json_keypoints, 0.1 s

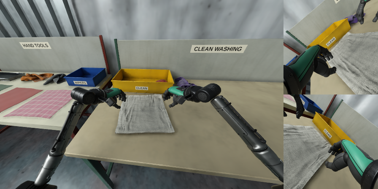R 602 -93 909, 24 21 -95, 82 48 31, 33, tips 15 22 124, 21 71 126, 4 71 125, -12 71 122, -28 73 109. L 573 169 907, 28 -16 -95, -90 31 -32, 33, tips 15 -22 124, 21 -71 125, 4 -71 125, -13 -71 121, -28 -73 109. Base. Head 6 24. Camera 178 9 1253, 81 9 -58, 10 -100 -2
{"right": {"points": [572.9, -117.8, 1022.8, 580.0, -105.9, 900.6, 623.7, -80.1, 917.4], "thumb": [14.8, 22.3, 124.4], "index": [21.3, 70.8, 125.7], "middle": [3.9, 70.6, 124.8], "ring": [-12.4, 71.2, 122.0], "little": [-27.6, 73.0, 109.0]}, "left": {"points": [539.5, 188.9, 1021.0, 548.8, 177.9, 898.9, 596.6, 161.1, 915.8], "thumb": [15.0, -22.4, 124.1], "index": [21.0, -70.8, 125.3], "middle": [3.9, -71.0, 125.5], "ring": [-12.7, -71.3, 121.3], "little": [-27.7, -73.3, 109.3]}, "base": [0.0, 0.0, 0.000], "head": [0.098, 0.421]}

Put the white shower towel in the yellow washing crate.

{"right": {"points": [542.2, -103.3, 1023.7, 543.8, -92.5, 901.2, 590.8, -70.9, 915.5], "thumb": [14.8, 22.0, 124.1], "middle": [4.0, 70.7, 124.8], "ring": [-12.4, 71.4, 122.0], "little": [-27.6, 73.1, 108.9]}, "left": {"points": [512.2, 166.4, 1023.8, 517.4, 155.7, 901.4, 567.2, 144.1, 916.2], "thumb": [15.0, -22.5, 124.0], "index": [21.1, -71.3, 125.4], "middle": [4.0, -70.2, 125.3], "ring": [-12.7, -71.5, 121.4], "little": [-27.9, -73.3, 109.9]}, "base": [0.0, 0.1, 0.000]}
